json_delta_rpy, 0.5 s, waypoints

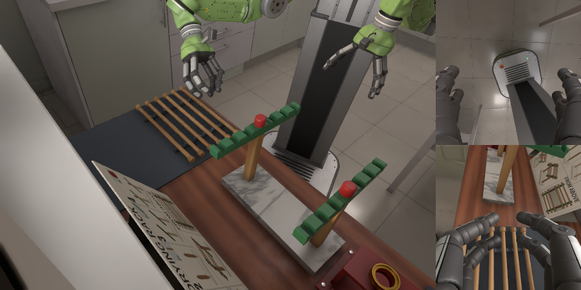R 539 -232 181, 47 63 -61, 88 -37 30, 22, tips 18 -19 146, 18 19 147, -18 19 146, -18 -19 146. L 301 95 214, 6 -12 -99, -30 -95 10, 126, tips 18 74 147, 18 -74 147, -18 -74 147, -18 74 147. Base. Camera 1111 96 652, -62 -31 -72, -50 87 5

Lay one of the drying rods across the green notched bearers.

{"right": {"position": {"x": -102.8, "y": -50.2, "z": -105.1}, "rotation": {"roll": -1.0, "pitch": 0.2, "yaw": 3.0}, "grip": 0.18, "index": {"index_x": 0.0, "index_y": 0.4, "index_z": 0.1}, "middle": {"middle_x": 0.0, "middle_y": -0.1, "middle_z": 0.0}, "ring": {"ring_x": 0.0, "ring_y": 0.1, "ring_z": 0.0}}, "left": {"position": {"x": -0.7, "y": 0.0, "z": 0.1}, "rotation": {"roll": 0.0, "pitch": -0.1, "yaw": 0.0}}, "base": {"forward": 0.0, "left": -0.1, "turn_left": 0.0}}
